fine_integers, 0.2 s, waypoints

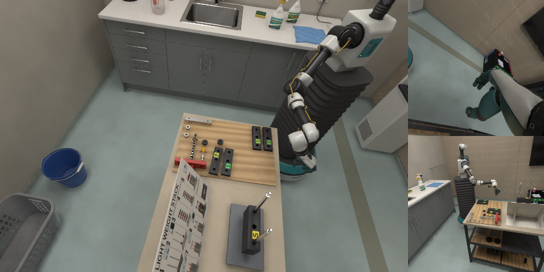R 466 -467 67, 7 -5 -100, 59 81 0, 53, tips 15 13 125, 24 81 126, 6 81 125, -10 40 66, -22 39 60. Base. Camera 823 -1190 1048, -56 22 -80, 28 96 7
46562,-46709,6683,9548,29078,-464,5341,1512,1250,12451,2379,8074,12560,624,8109,12541,-996,4007,6625,-2166,3879,6008,0,0,0

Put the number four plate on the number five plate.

46478,-46683,6761,9540,29074,-458,5313,1527,1238,12450,2378,8093,12561,622,8166,12540,-997,4007,6648,-2086,3899,5972,-562,-966,17
